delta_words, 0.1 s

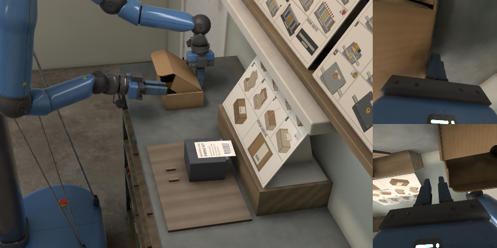R -50 1013 1604, 96 20 20, -21 1 98, 20. L 86 1088 1769, 4 98 -17, 98 0 22, 0. Base. Camera 1124, 2 59 81, 100 -3 0

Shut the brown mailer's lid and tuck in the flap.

R right 1 up 14 near 5 tipnear 9 ccw 4 tipleft 3 open 12 L down 1 B500500500
